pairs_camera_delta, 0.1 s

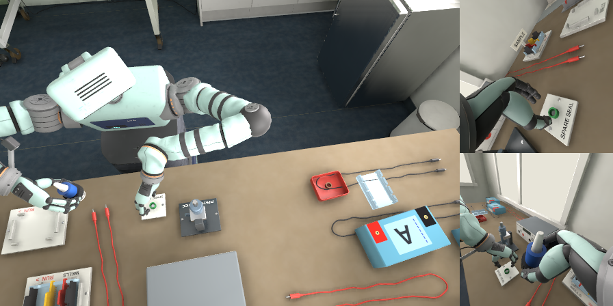R -392 98 646, 48 4 88, 59 72 -36, 37, tips 13 14 105, 18 63 105, 4 64 106. L -258 156 827, -3 46 89, 38 -82 44, 38, tips 13 -14 105, 18 -65 106, 3 -65 105. Base. Camera 875, 3 -46 -89

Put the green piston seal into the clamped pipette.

R: position x=+0 y=+0 z=+0 rotation rx=+0.0 ry=-0.1 rz=+0.0 grip=-15 thumb thumb_x=+0 thumb_y=+9 thumb_z=-1 index index_x=-1 index_y=-4 index_z=+0 middle middle_x=+0 middle_y=-3 middle_z=+0 | L: position x=-1 y=+2 z=+2 rotation rx=-0.1 ry=+1.1 rz=+2.2 grip=+1 thumb thumb_x=+0 thumb_y=+0 thumb_z=+0 middle middle_x=+0 middle_y=+1 middle_z=+0 | base forward=+0 left=+0 turn_left=+0.0
